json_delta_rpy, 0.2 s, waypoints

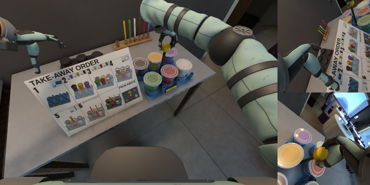R 621 -137 234, 0 0 -100, 25 -97 0, 40, tips 10 12 104, 20 65 105, 6 66 105. L 417 294 325, 0 -1 -100, -97 24 0, 81, tips 13 24 95, 18 -102 96, 3 -103 97. Base. Head 0 52. Camera 110 2 583, 55 0 -83, 0 -100 0

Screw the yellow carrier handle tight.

{"right": {"position": {"x": -0.3, "y": 0.2, "z": -0.6}, "rotation": {"roll": -0.1, "pitch": 0.0, "yaw": -0.3}, "grip": 0.31, "thumb": {"thumb_x": 2.6, "thumb_y": 7.5, "thumb_z": -0.5}, "index": {"index_x": -0.5, "index_y": -2.5, "index_z": 0.0}, "middle": {"middle_x": -0.5, "middle_y": -4.0, "middle_z": -0.5}}, "left": {"position": {"x": 0.0, "y": 0.2, "z": 0.0}, "thumb": {"thumb_x": 0.0, "thumb_y": 0.2, "thumb_z": -0.1}, "index": {"index_x": -0.3, "index_y": 0.2, "index_z": 0.2}, "middle": {"middle_x": 0.4, "middle_y": 0.1, "middle_z": 0.4}}}
